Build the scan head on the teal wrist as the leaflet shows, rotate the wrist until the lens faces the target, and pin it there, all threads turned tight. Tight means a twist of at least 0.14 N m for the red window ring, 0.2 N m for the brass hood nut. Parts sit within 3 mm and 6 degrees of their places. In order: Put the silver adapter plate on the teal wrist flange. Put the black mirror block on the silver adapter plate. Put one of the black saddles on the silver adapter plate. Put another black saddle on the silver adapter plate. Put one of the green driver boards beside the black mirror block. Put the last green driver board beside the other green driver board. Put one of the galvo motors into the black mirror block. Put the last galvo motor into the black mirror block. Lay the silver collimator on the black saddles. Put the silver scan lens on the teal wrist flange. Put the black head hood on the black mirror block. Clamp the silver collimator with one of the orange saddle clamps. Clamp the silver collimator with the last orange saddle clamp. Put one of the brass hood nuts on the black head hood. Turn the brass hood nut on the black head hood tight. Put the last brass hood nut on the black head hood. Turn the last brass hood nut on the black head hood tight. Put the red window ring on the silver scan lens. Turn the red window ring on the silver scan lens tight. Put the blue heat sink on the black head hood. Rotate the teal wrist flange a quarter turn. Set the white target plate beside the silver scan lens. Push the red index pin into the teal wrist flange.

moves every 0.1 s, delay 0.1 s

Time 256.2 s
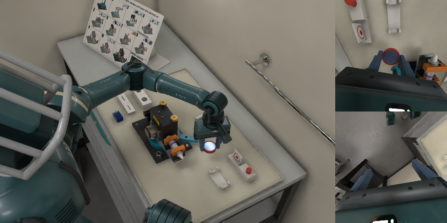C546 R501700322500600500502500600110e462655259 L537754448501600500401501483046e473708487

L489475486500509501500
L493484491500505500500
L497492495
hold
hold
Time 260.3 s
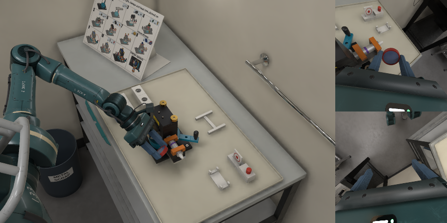C546 R494700297500600500493500600110e461655231 L496743435572561468476479405046e390679471

L491500511475475493500e487488495
L490500510474476494500e493490495
L490500511474476493500
L490500512474476492500
L490501514475476492500
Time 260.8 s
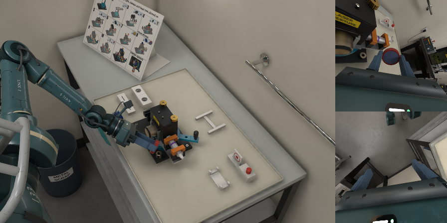C546 R494700297500600500493500600110e461655231 L490743441591537482511435425046e385675468

L489501514475476491500
L488501514475476490500
L487502515475477489500
L487503516476477488500
L486504516477476487500
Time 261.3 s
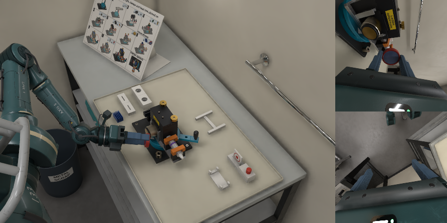C546 R494700297500600500493500600110e461655231 L484744448598518508520408467046e386678469

L484504516478476485500
L483506517480477483500
L484509517483479484500
L490515513488485488500
L496519508494492493500
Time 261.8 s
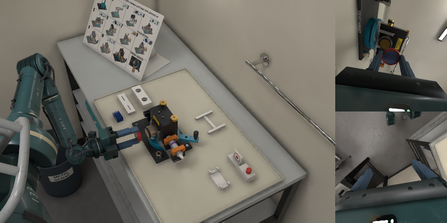C546 R494700297500600500493500600110e461655231 L475749457589500545495401510046e399692473

L504514507
L509507507500499500500
L509502505
L506500502
L503500501
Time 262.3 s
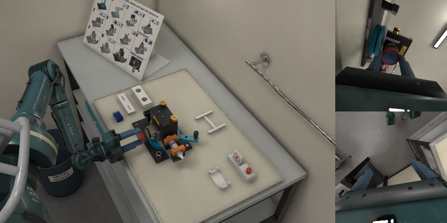C546 R494700297500600500493500600110e461655231 L478753460588499548493401512046e403696473

hold
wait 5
L501500501
L503500503
L504500504
L504501503
